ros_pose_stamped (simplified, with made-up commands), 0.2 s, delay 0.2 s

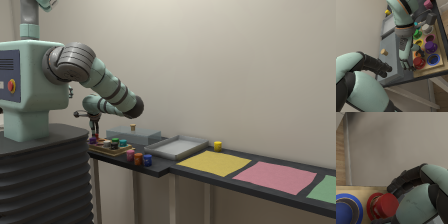R 372 148 43, -1 0 -100, 68 73 0, 46, tips 13 10 105, 18 68 105, 3 68 105. L 301 312 233, 0 0 -100, -58 82 0, 81, tips 13 10 103, 18 -89 104, 3 -90 105. Base. Camera -512 -1113 429, 74 65 -18, 66 -75 -2
right_pose: {position: {x: 0.3720, y: 0.1482, z: 0.0434}, orientation: {x: -0.365, y: -0.931, z: 0.001, w: 0.002}}
right_gripper: {position: 0.0456}
right_thumb: {thumb_x: 0.0125, thumb_y: 0.0103, thumb_z: 0.1045}
right_index: {index_x: 0.0182, index_y: 0.0684, index_z: 0.1049}
right_middle: {middle_x: 0.0033, middle_y: 0.0685, middle_z: 0.1055}
left_pose: {position: {x: 0.3007, y: 0.3124, z: 0.2332}, orientation: {x: -0.304, y: 0.953, z: -0.001, w: 0.002}}
left_gripper: {position: 0.0806}
left_thumb: {thumb_x: 0.0127, thumb_y: 0.0103, thumb_z: 0.1033}
left_index: {index_x: 0.0178, index_y: -0.0890, index_z: 0.1043}
left_middle: {middle_x: 0.0034, middle_y: -0.0895, middle_z: 0.1052}
base: {forward: 0.0000, left: 0.0000, turn_left: 0.000}

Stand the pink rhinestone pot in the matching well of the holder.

right_pose: {position: {x: 0.3722, y: 0.1476, z: 0.0603}, orientation: {x: -0.365, y: -0.931, z: 0.001, w: 0.002}}
right_gripper: {position: 0.0457}
right_thumb: {thumb_x: 0.0124, thumb_y: 0.0104, thumb_z: 0.1045}
right_index: {index_x: 0.0182, index_y: 0.0685, index_z: 0.1049}
right_middle: {middle_x: 0.0033, middle_y: 0.0686, middle_z: 0.1054}
left_pose: {position: {x: 0.3006, y: 0.3125, z: 0.2332}, orientation: {x: -0.304, y: 0.953, z: 0.000, w: 0.002}}
